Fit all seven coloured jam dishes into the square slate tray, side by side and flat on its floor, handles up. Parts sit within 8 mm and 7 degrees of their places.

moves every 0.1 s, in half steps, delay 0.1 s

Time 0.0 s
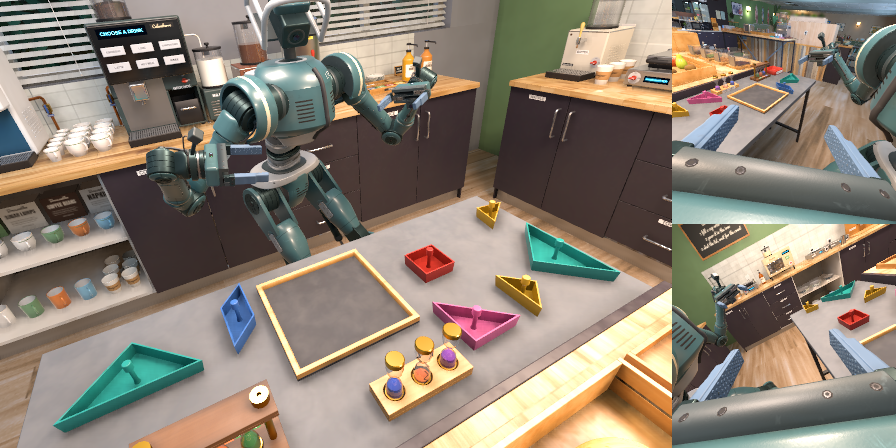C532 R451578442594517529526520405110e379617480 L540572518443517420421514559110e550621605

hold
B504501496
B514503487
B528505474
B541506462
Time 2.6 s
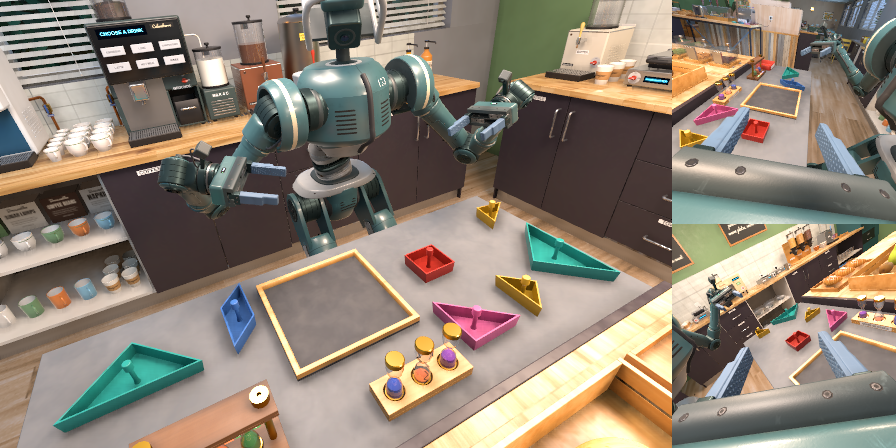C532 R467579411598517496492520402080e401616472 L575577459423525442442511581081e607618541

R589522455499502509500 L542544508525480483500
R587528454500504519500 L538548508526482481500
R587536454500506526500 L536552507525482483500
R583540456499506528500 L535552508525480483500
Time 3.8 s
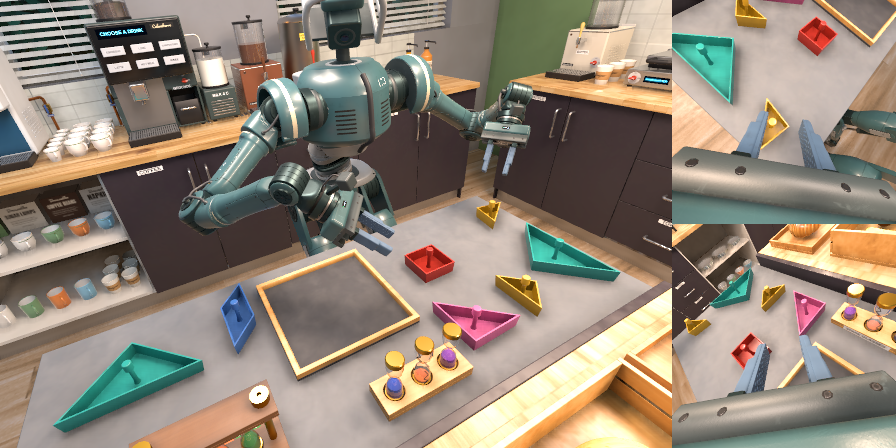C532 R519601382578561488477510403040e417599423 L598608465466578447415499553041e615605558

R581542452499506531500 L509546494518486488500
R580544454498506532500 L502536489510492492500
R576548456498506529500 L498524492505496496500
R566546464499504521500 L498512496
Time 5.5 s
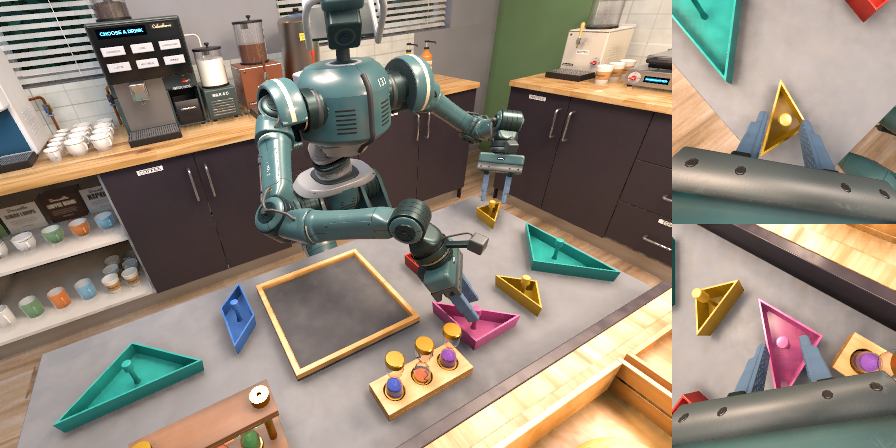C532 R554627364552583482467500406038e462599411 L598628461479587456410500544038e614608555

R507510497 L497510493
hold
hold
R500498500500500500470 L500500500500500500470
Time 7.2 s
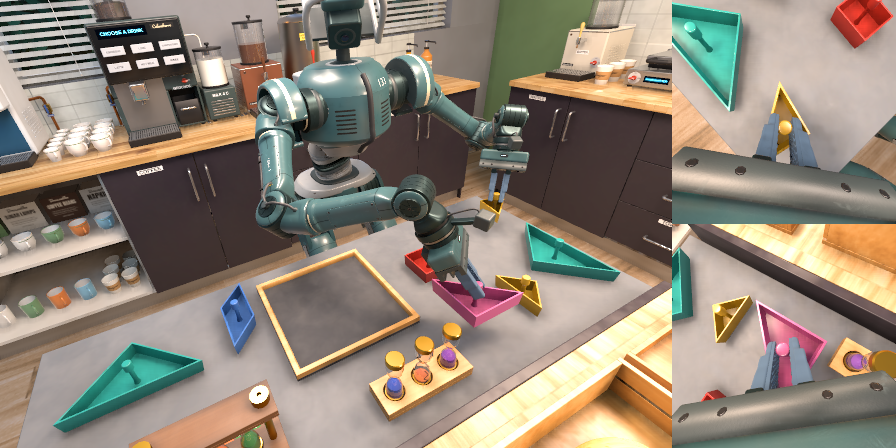C532 R554614366552583480464500407015e462594409 L595619449478587456411500545014e616609538

R467432536500508500500 L473462406e486484389
R465446539500506500500 L474462404498502499500e483478394
R464460537502506501500 L474464407498504499500e479472400
R474476529 L476472415
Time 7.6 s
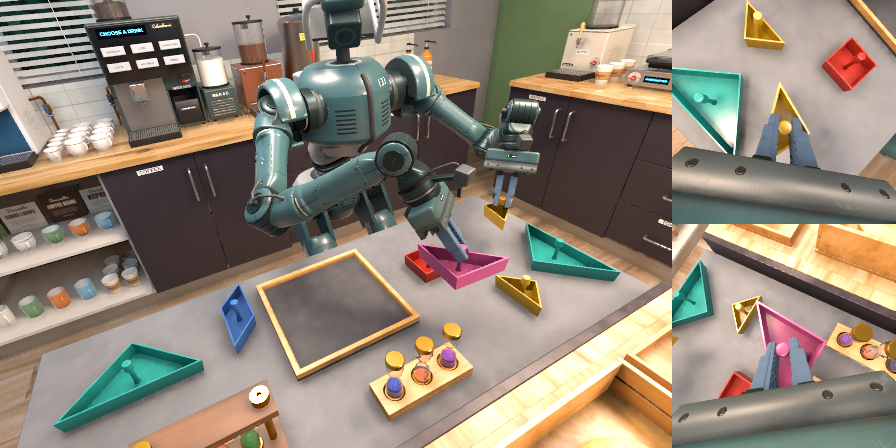C532 R547599373550583476458499409015e457591408 L589611428477587457412500548014e613606512

R485486519 L480482428499502502500
R493494510 L485490450
L491494470498500499500
L497498486
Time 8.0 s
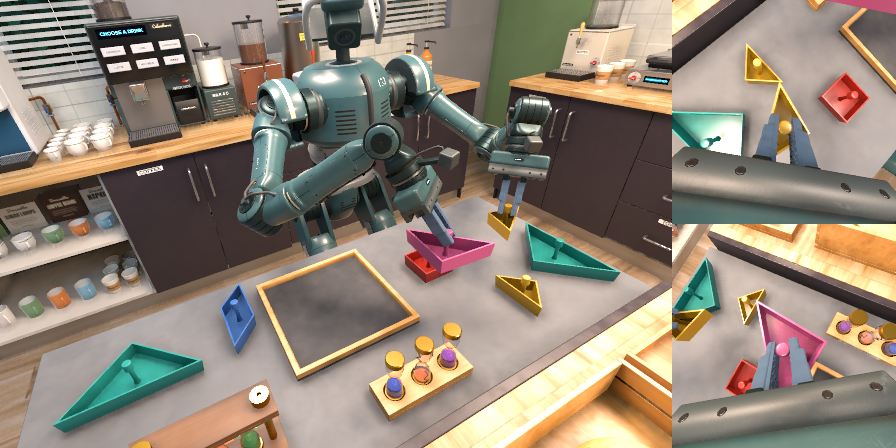C532 R543595378550583476457499410015e454591407 L584606412476587458413500550014e608600497

R500500500
hold
hold
hold
hold
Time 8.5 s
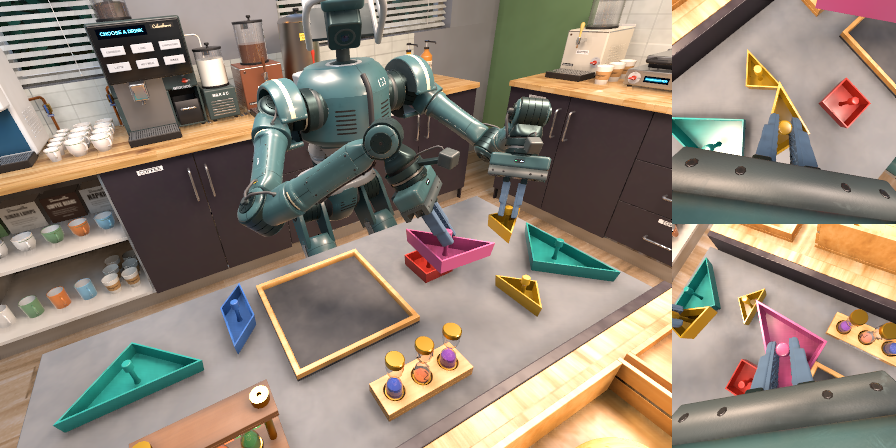C532 R543595378550583476457500410015e454591407 L584606410476587457413501549014e608600496

B498497496
B496491489
B494484481
B492479474
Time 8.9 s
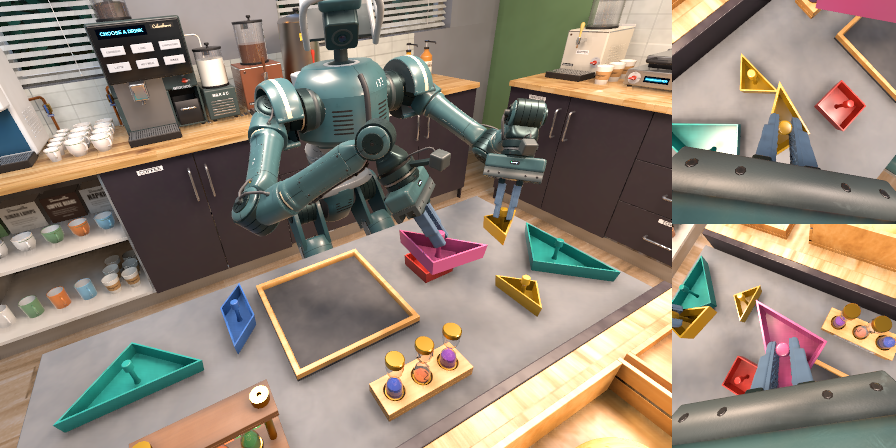C532 R537595377549583475455499411015e451591408 L579606408475587458414501551014e606600494

B489474469
B488471464
B487468460
B486467458
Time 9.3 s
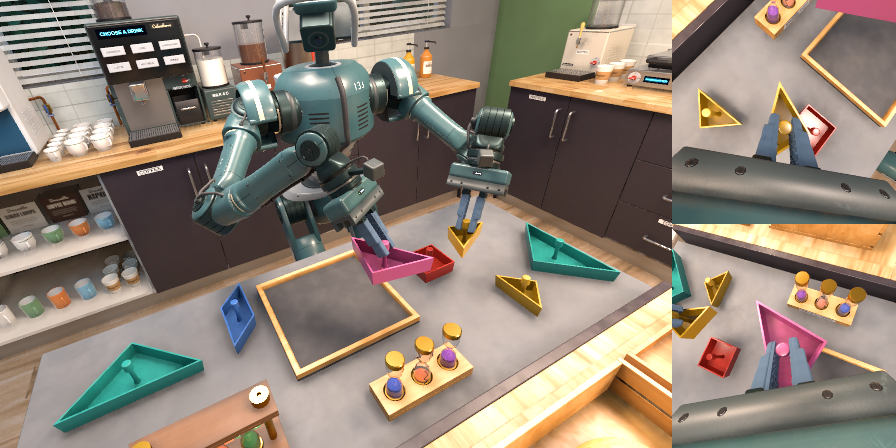C532 R510595372546583470446499416015e429591411 L554606399471587460420501560014e591600482

B486466458
B486468460
B487470462
B489473466
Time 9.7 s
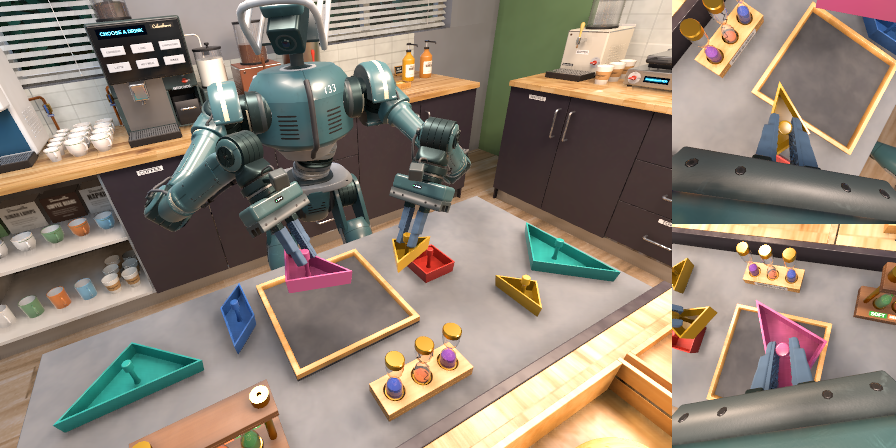C532 R474595370542583464436500423015e399591420 L522606391467587465428501570014e569600469

B491477472
B493482478
B495488485
B497494492
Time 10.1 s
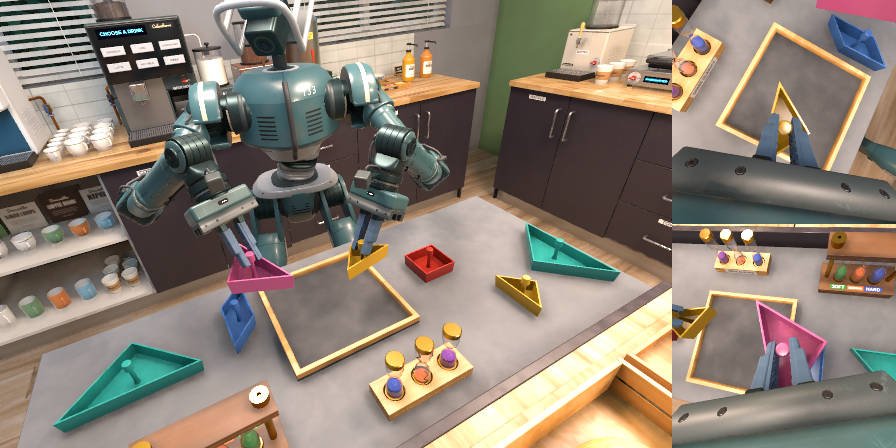C532 R452595371539583461430500429015e379591428 L501606388464587467434501575014e553600461

hold
hold
hold
hold
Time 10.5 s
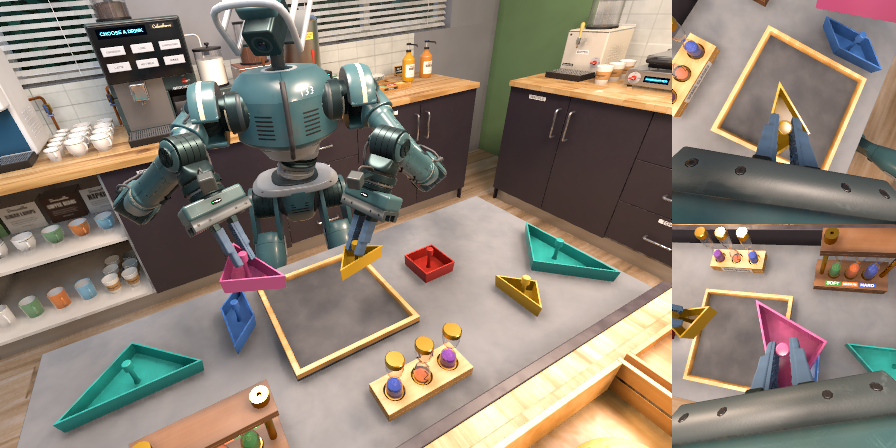C532 R450595371539583461429499429015e376591429 L500606388463587468435501576014e551600460

L498500499
L492504490
L484508480
L473514468500508500500
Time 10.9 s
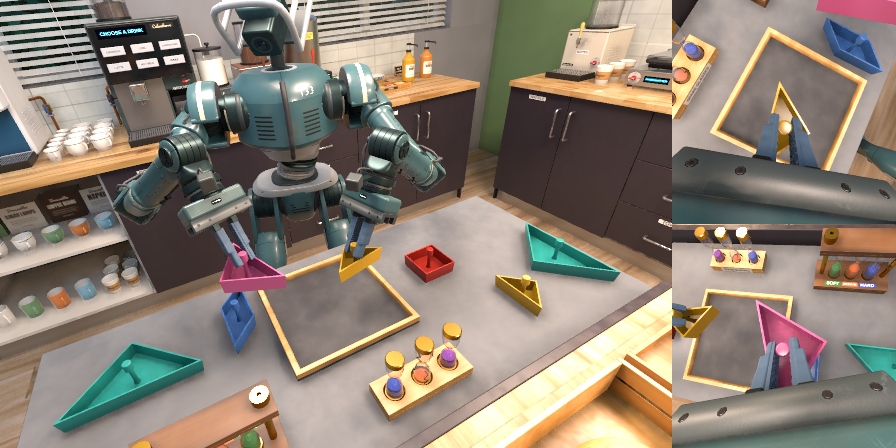C532 R450595371539583461429499429015e377591429 L499607387463587468435501576014e550599460

L464520460500514500500
L466528461500516500500
L471538467500518500500
L481542478497518501500
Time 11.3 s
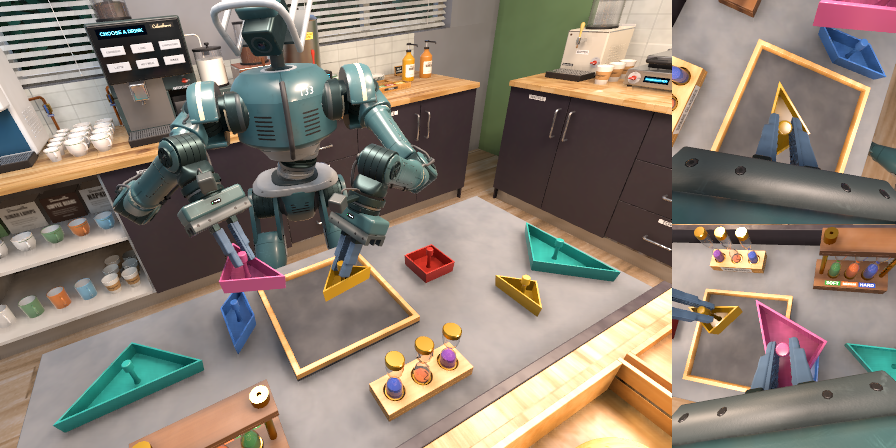C532 R450595371539583461429499429015e376591429 L491612378460588472443500582014e544597455

L487540487497516501500
L494532494500510500500
L497522498
L499512502
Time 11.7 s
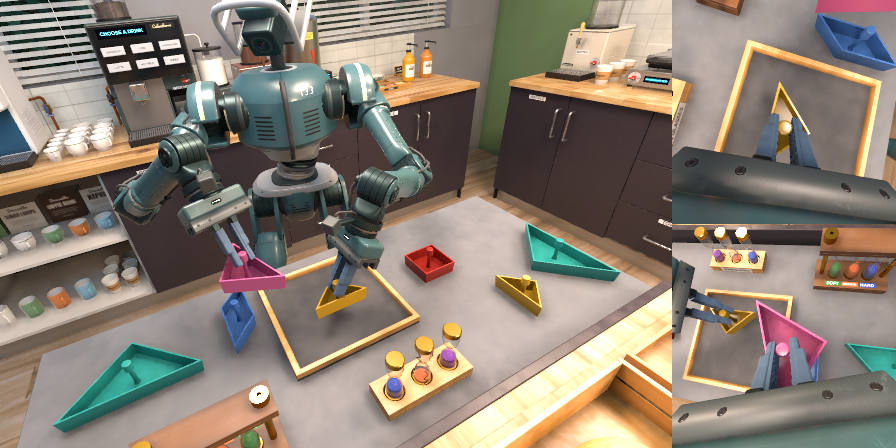C532 R450595371539583461429500429015e376591429 L489620376458587476451501587014e540598454

hold
hold
hold
L503508499500502500500
L504516498
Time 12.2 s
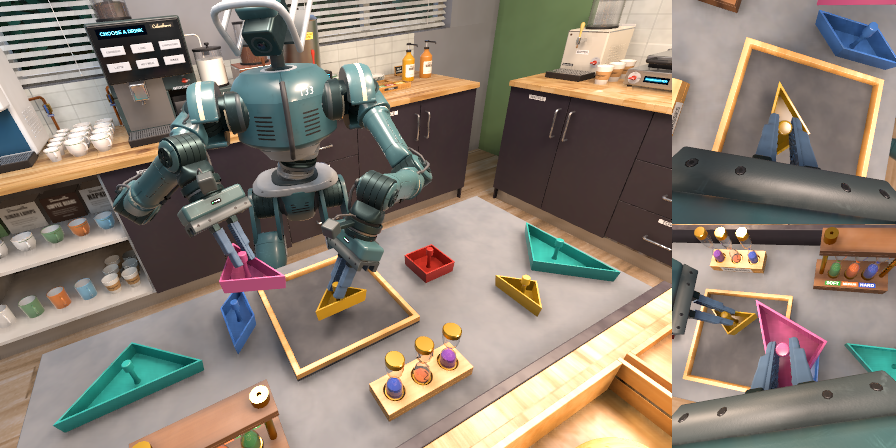C532 R450595371539583461429500429015e376591429 L489621376458587476452501587014e540598454

L503520499
L500518500
L500516500
L500514500
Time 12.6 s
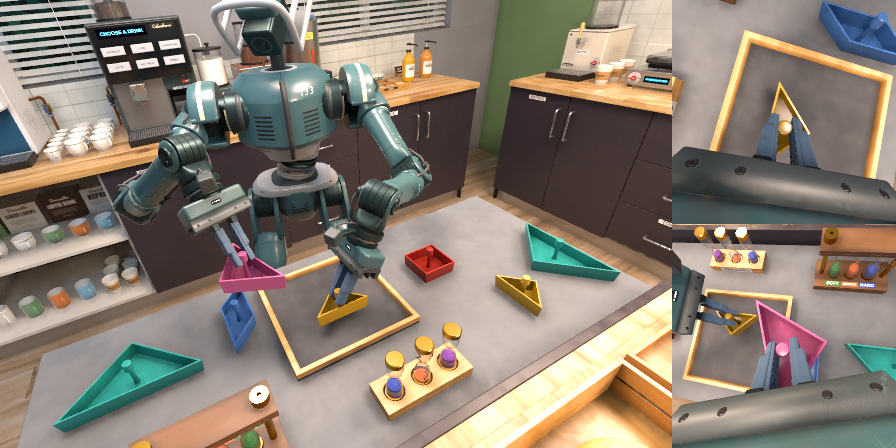C532 R450595371539583461429500429015e376591429 L489626376457587476452501588014e540600455

L500514500
L500514500
hold
L500502500500500500526
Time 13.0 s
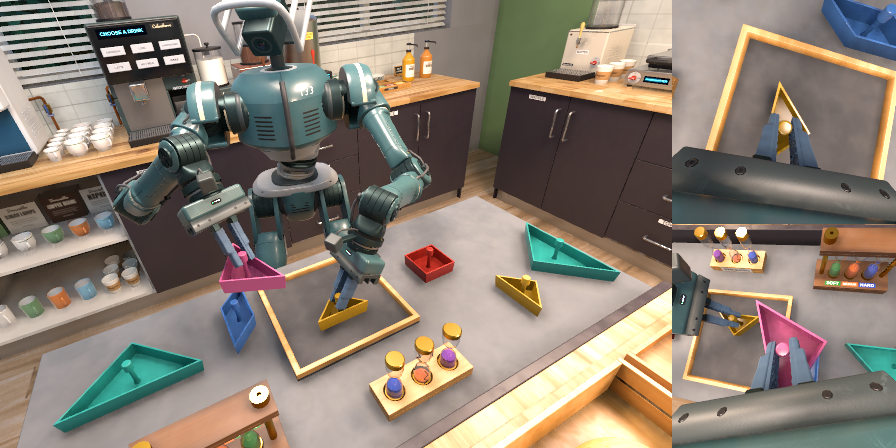C532 R450595371539583461429500429015e376591429 L489629376457587476452501588014e540601456

L500500500
hold
hold
hold
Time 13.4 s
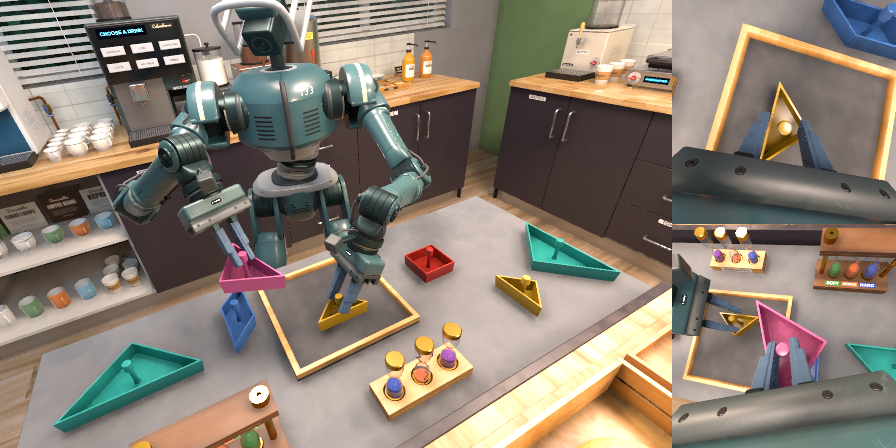C532 R450595371539583461429500429015e376591429 L489629375457587476452501588040e540601456

hold
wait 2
R512502493 L503488502
R526506486500498500500 L511476509e504500500
R546516477500490500500 L529472521500492500500
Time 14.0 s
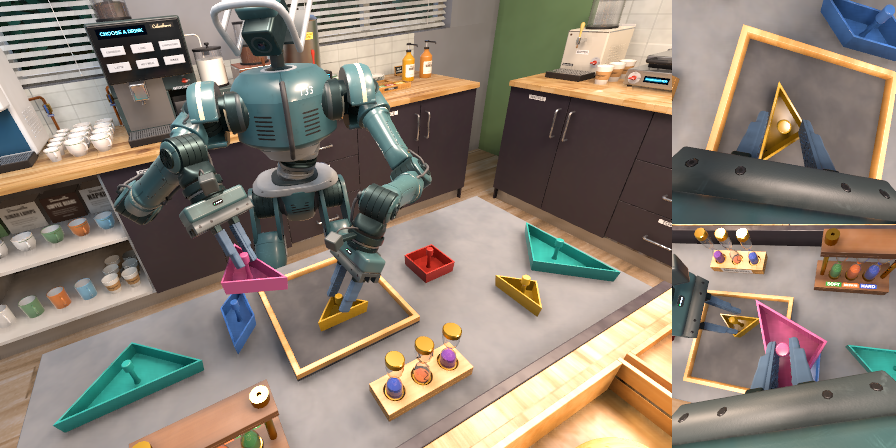C532 R452596370539583461429500429015e377591429 L490627376457587476452501588040e540601456

R561526468500482500500 L549478534500482500500
R567534467498474499500 L566484545500474500500
R564544467498468499500 L572492554502468501500
R561546468498468499500 L574494555499466502500
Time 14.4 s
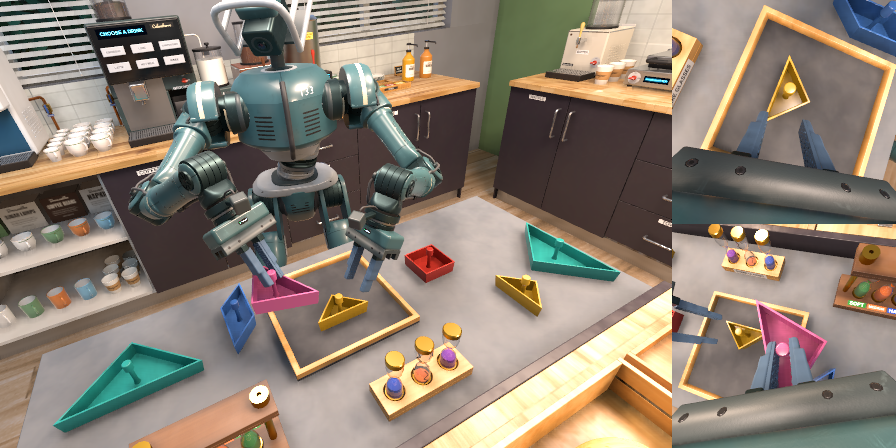C532 R465602364545584468442500419015e387590426 L502622384462587470439501579040e549604462

R559548471497470501500 L575494553499466502500e552522567
R545548479497472501500 L577496554500466500500
R529544485498478499500 L576496556500466500500
R515534491498488499500 L576494556499466502500
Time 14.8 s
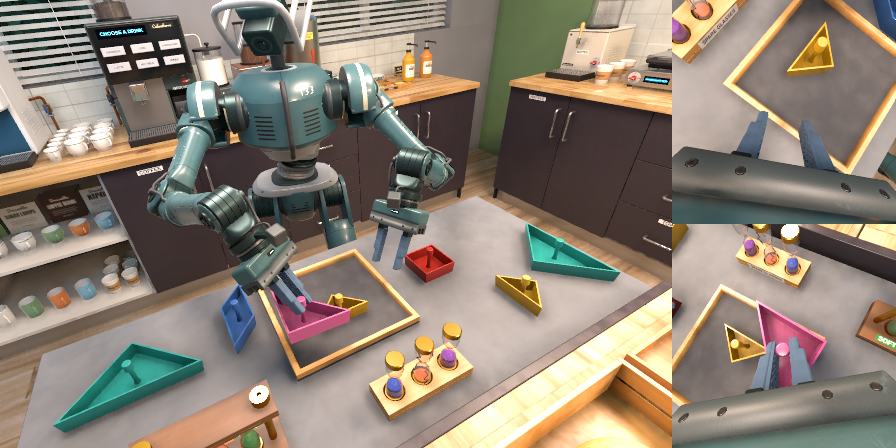C532 R476613358551583479462499408015e399589424 L519621397470587460420501560040e562608477

R507522497500494500500 L577494554499466502500
R500512500 L575496553500468500500e537498572
L572498551500468500500e532496568
L562500545502474501500e529492562
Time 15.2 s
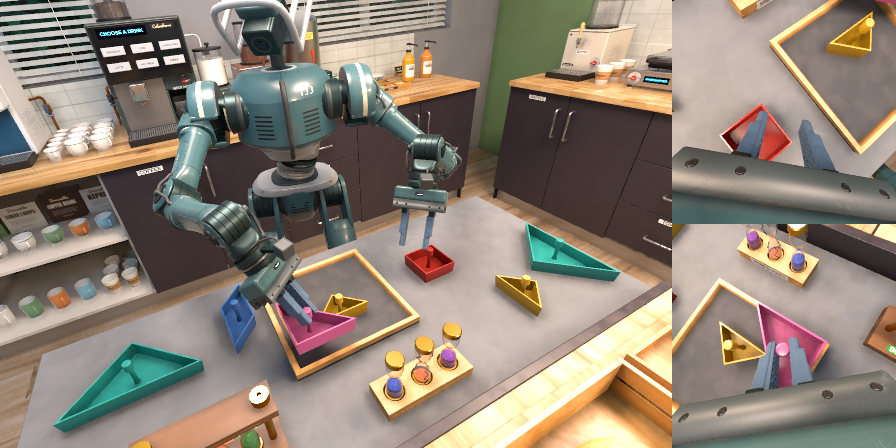C532 R478618357552583481466500406015e402590424 L535620409481586452407500538040e572608494

L549504534502482501500e522490550
R500498500 L531508518500490500500e512494534
L516512505
hold
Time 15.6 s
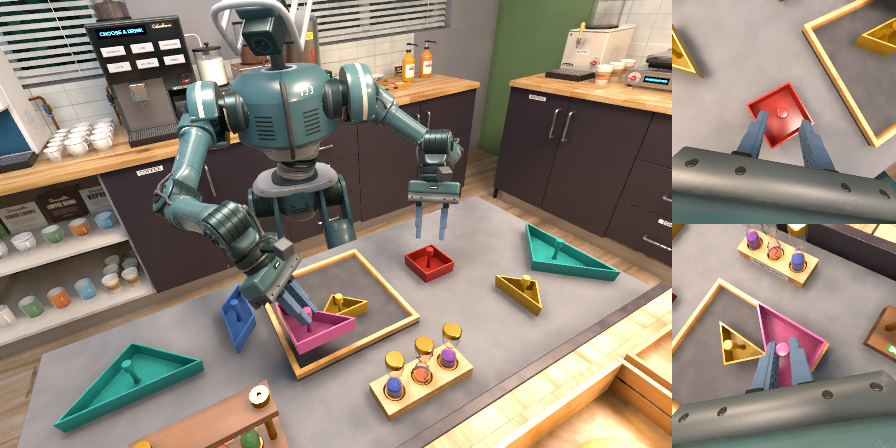C532 R478617357552583481466500406015e402590424 L545621415486586451404500527040e576607505

hold
L500500500
hold
R500500500 L498502499
R500504500501502498500 L496510495
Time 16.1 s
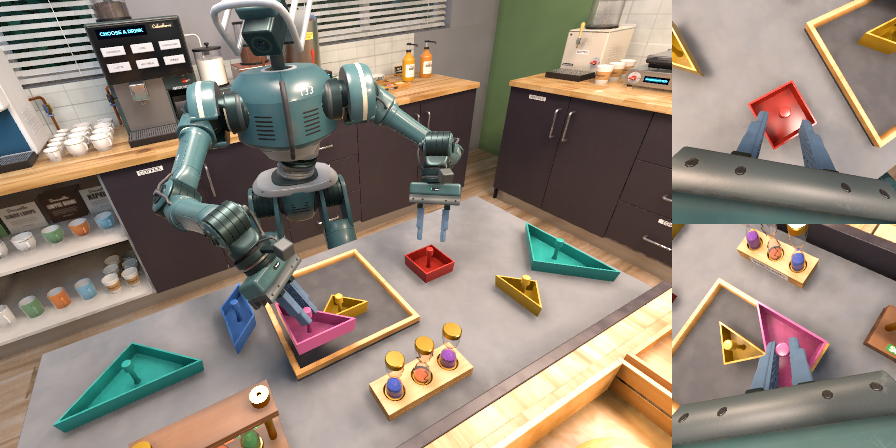C532 R478617357552583481466500406015e402590424 L545622415486586451404500527040e577607506

R499512502504502498500 L495518490
R499522502 L496522488
R500528500 L496522488
R500532500 L497520491
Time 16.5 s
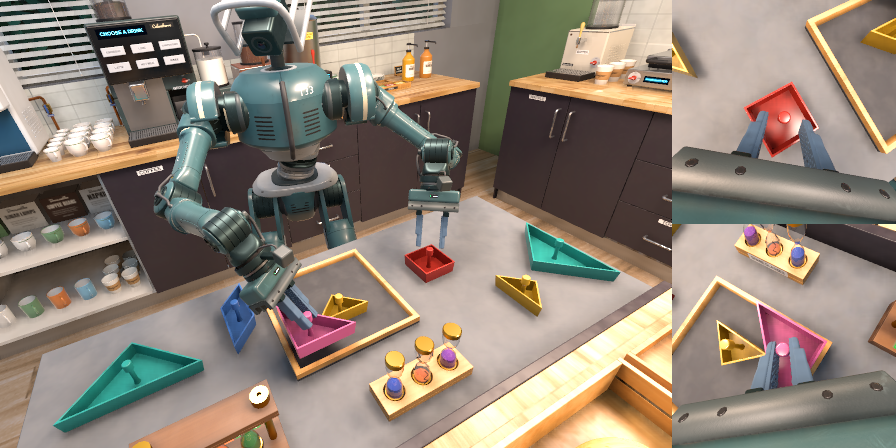C532 R478621358552583482465502406015e402591425 L544626413486586451404500527040e575608505

R499532502 L497516491500500500490
R499524502 L498514492
R500516500 L498512492498500499464
R500508500
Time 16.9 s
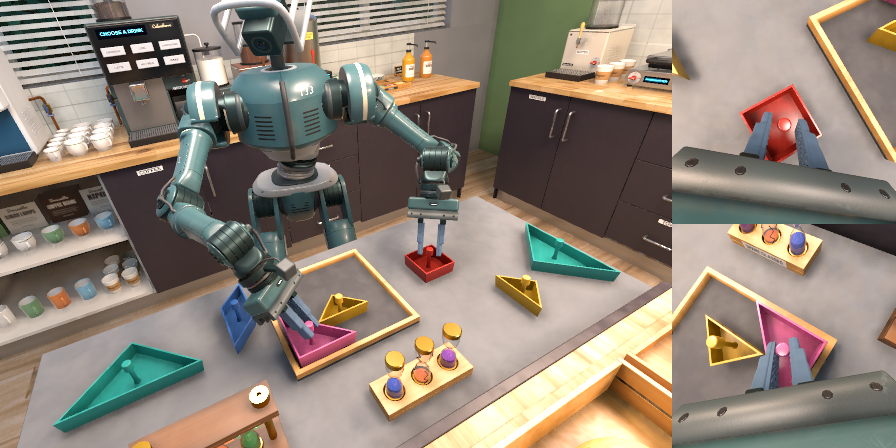C532 R478627358552583482465502406015e402594426 L544630411486586451404500527026e574610504

R500502500500500500525 L498504499
L500500500
R500500500
hold
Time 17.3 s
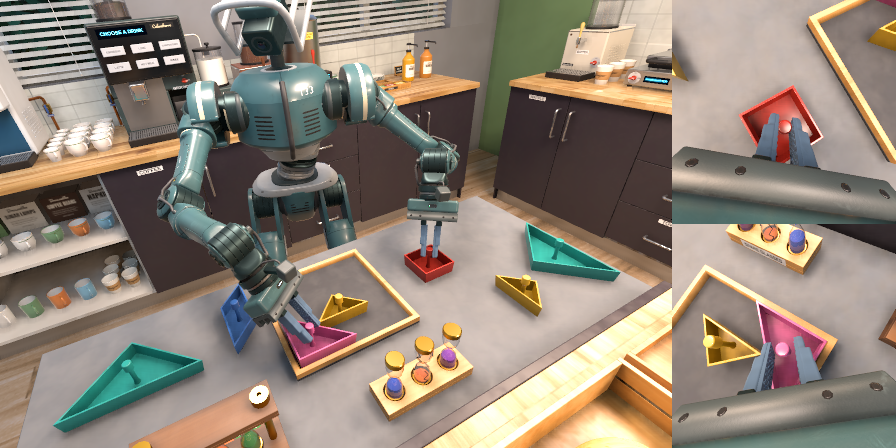C532 R478628358552583482465502406031e402594426 L543630411487586450404500527015e574610504

hold
hold
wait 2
R496486502 L497484501
R488474504500498500500 L487466501
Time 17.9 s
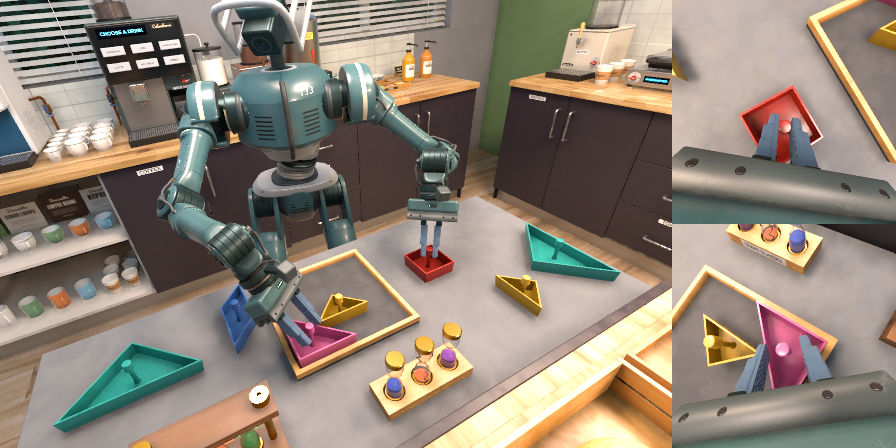C532 R478628358552583482465502406040e402594426 L543630411487586450404500527014e574610504

R466472512499490502500 L463450502500508500500
R443478522499482502500 L435442501500516500500
R424484532500472500500e437512512 L416446498500522500500
R412490536499466502500e435512515 L404458493502528501500
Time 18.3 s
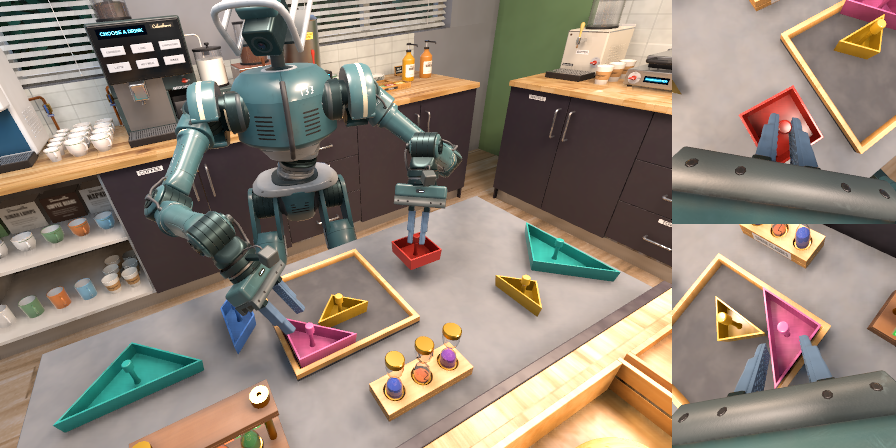C532 R468622361553583486474501403040e395594426 L533619411483586451406501534014e573608498

R407496540501464503500 L400468485500530500500
R407496540501464503500 L398476477499528502500
R407496540501464503500 L399484468499528502500e442502427
R411496538501466503500 L401488462500528500500
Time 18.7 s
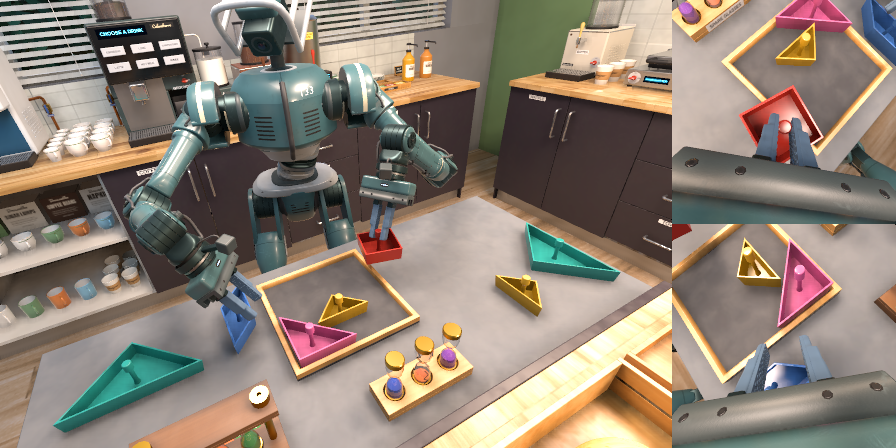C532 R448620370554584501501500400040e380595430 L511612407472586457416500554014e565608482

R424498532501472503500 L402492456500528500500
R443502525501480503500 L408492450500528500500
R469508518500488500500 L413492444499528502500
R489512510 L419494438499528502500
